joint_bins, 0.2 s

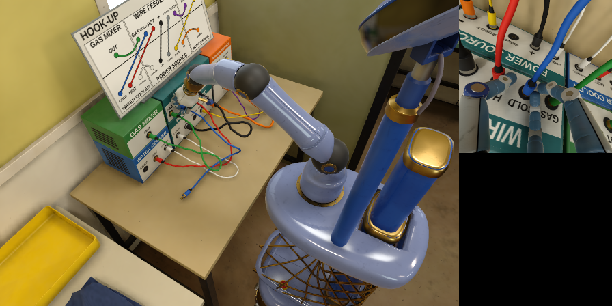R joints -19 42 -36 89 43 31 -118, 692 -62 1007, 48 -7 -87, 13 99 -1, 27, tips 0 -42 148, 8 7 146, -10 5 147. Torso joints 576. Base. Camera -34 684 1911, 36 -54 -76, -85 -52 -4

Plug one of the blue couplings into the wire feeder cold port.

127 127 128 129 128 128 128 77 128 128 128 128 128 128 127 128 128 128 128 128 128
